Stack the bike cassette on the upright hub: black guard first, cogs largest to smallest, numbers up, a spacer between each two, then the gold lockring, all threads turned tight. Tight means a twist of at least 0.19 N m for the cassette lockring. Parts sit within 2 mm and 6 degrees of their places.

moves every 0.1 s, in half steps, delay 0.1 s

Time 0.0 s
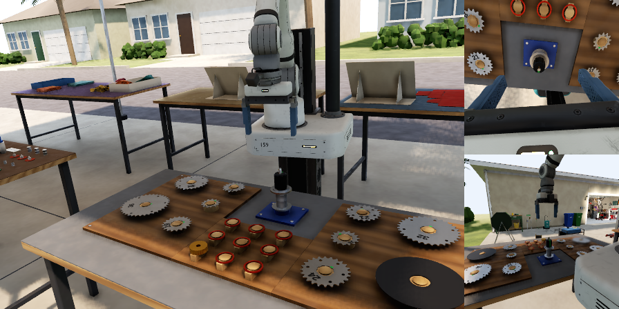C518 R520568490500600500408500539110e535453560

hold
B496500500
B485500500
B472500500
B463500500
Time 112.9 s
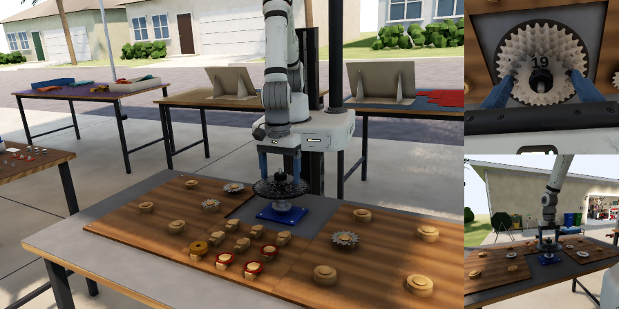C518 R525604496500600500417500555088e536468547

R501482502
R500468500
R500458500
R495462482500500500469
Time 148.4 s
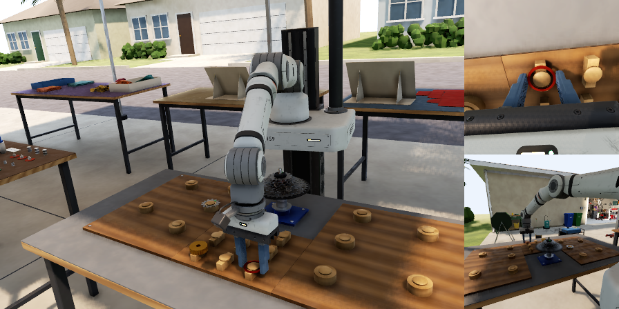C518 R501623426500600500417500556042e523531510

R500500500500500500490
R500500500500500500490
hold
hold
hold
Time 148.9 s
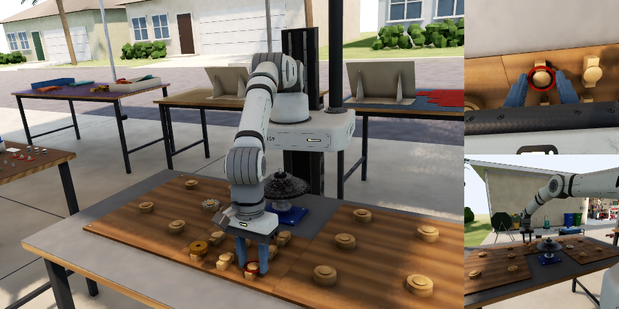C518 R501623426500600500417500556042e523531510

hold
R498492501
R499480503
R501458506
R505438513
R512422532
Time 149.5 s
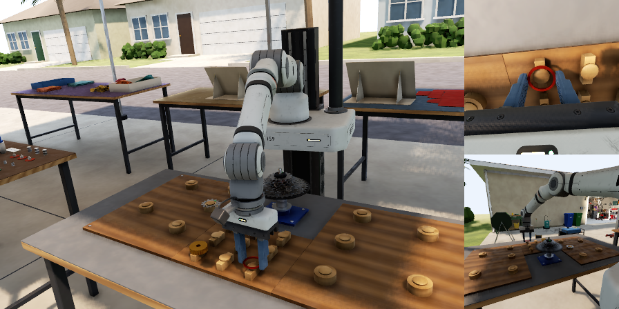C518 R501620427500600500417500556042e523528510

R519418553
R527424572
R529434584
R532446591
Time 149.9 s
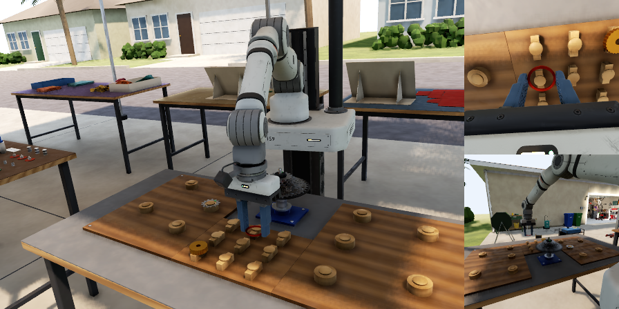C518 R505605436500600500417500556042e525507517

R532452596
R534462599
R535468601
R536476603
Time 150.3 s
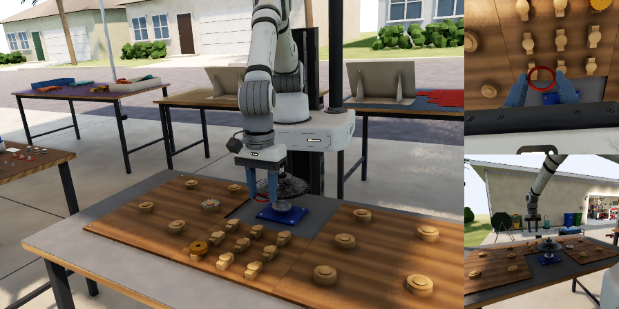C518 R511595455500600499417500556042e529485530

R535480606
R535486606
R535490606
R533498598
